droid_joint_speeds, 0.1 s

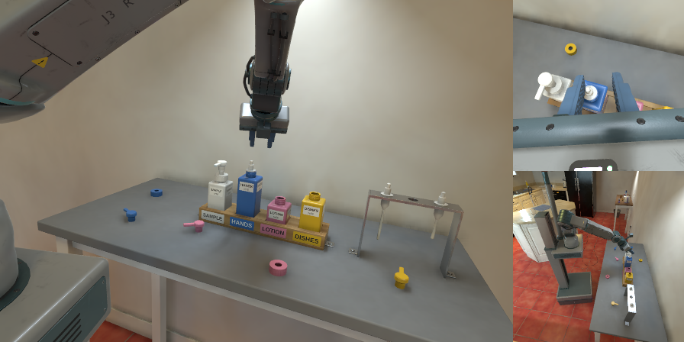R joints 87 50 69 107 130 -18 -5, 596 -292 241, 72 7 -69, 9 -100 0, 34. Torso joints 569. Base. Camera -173 -338 367, 96 7 -26, 9 -99 8

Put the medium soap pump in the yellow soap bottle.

[0.28, 0.15, 0.08, -0.22, 0.01, -0.20, -0.11, 0.69, 0.000, 0.000, 0.000, 0.00]
